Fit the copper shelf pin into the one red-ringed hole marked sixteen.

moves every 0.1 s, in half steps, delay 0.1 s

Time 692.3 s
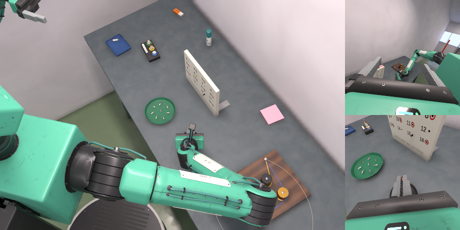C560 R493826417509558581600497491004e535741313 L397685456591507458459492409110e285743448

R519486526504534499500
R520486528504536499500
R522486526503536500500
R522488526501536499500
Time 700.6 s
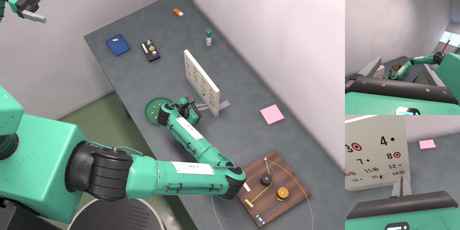C560 R513820439575551542549500413004e520769340 L397685456591507458459492409110e285743448

hold
hold
R503498500
R507498504
R510498505
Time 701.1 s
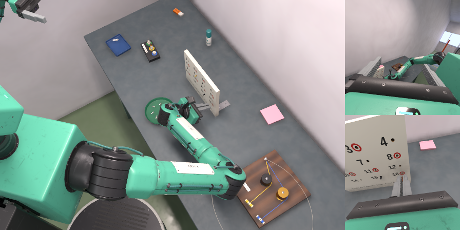C560 R513820439575550542549499413004e520769340 L397685456591507458459492409110e285743448

R506498503
R504498502
R504498502
R506498503
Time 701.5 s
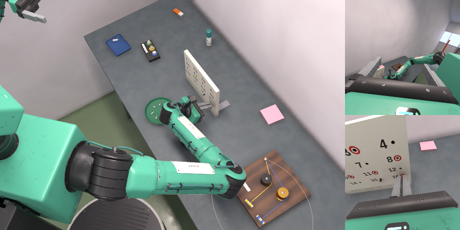C560 R515820440575550542549499413004e520768340 L397685456591507458459492409110e285743448

R506496503
R504496502502500496500
R504494502505500490500
R503494500509500486500
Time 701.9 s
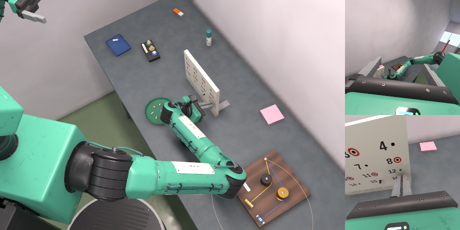C560 R516820440576550542549499413004e520768341 L396685456591507458459492409110e285743448

R504492502512500483500
R504492502512500481500
R506492503513500479500
R506494503512500478500
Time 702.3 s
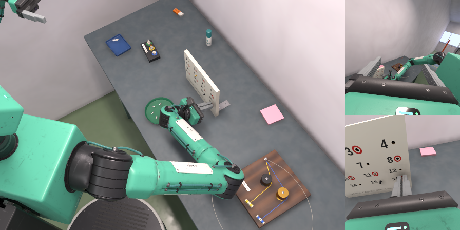C560 R516820440581538545549499413004e518770341 L396685456591507458459492409110e285743448

R504496502511500479500
R504496502512500481500
R504496502511498482500
R504496502510498485500
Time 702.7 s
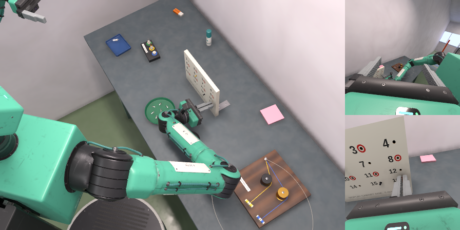C560 R516819441585523547548499412004e516773342 L396685456591507458459492409110e285743448

R506496503509500489500
R507496504502500496500
R507496504497500503500
hold
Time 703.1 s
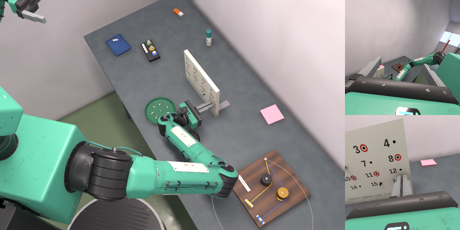C560 R516819441587514548549499413004e515774343 L396685456591507458459492409110e285743448

R506498503
hold
hold
R503498500
R499498499
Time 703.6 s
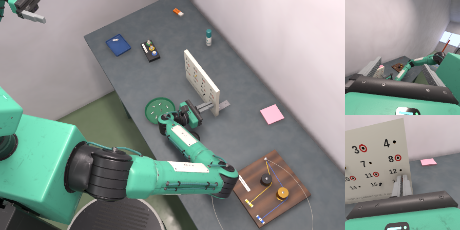C560 R517819441586516548549499413004e515774343 L396685456591507458459492409110e285743448

R497498497
hold
hold
hold
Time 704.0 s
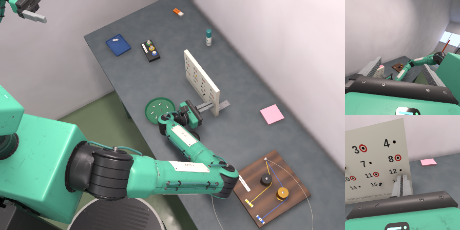C560 R517819441586516548549499413004e515774342 L397685456591507458459492409110e285743448

hold
R497498497500500500514
hold
hold
hold
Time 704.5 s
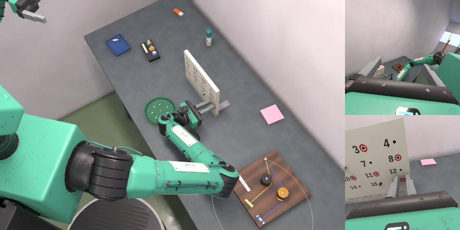C560 R516819441586516548549499413018e515774342 L397685456591507458459492409110e285743448

R493498496500500503518
R482496489497500506500e503496503
R467494479494500511500
R450492470491500517500
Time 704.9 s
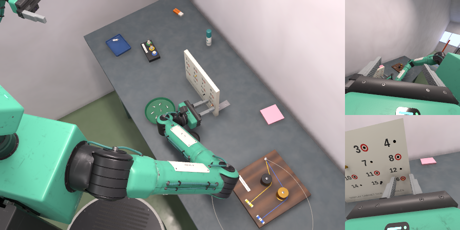C560 R515819440586518548549499413036e515774342 L397685456591507458459492409110e285743448

R442488464488500519500
R440482465487500521500
R451482472489500518500
R469484482494500514500
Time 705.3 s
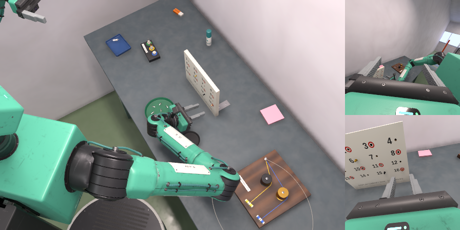C560 R503817433582534546549499413036e516774340 L396685456591507458459492409110e285743448

R485490490496500507500
hold
hold
hold
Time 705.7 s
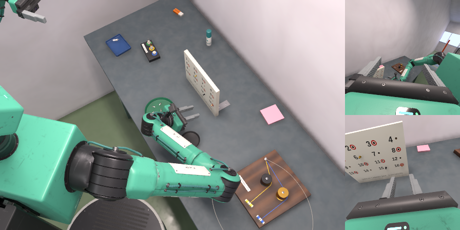C560 R499815431580541545549499413036e516774339 L397685456591507458459492409110e285743448

hold
hold
hold
hold
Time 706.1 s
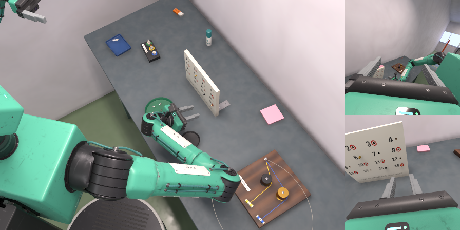C560 R499815431580540544549499413036e516774339 L397685456591507458459492409110e285743448

hold
hold
hold
hold
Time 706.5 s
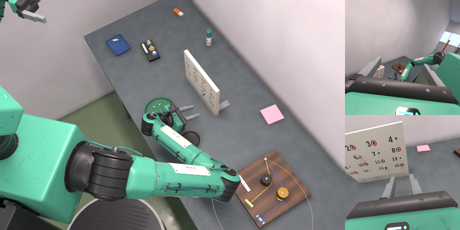C560 R499815431580540545549499413036e516774339 L397685456591507458459492409110e285743448

done
